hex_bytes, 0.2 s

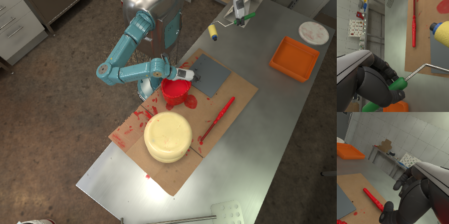R 150 851 516, 39 90 19, 90 -34 -26, 17, tips 17 24 107, 17 70 108, 6 44 74. L 421 773 853, 36 91 22, -22 -15 96, 16, tips 16 -29 124, 21 -59 125, 4 -60 125. Base. Camera 1160, 3 93 36, 100 -4 0

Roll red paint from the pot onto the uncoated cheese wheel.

800800800800800800D0E800800800800800800800800800800800800800800800FD1800800800800800800800800800788520787
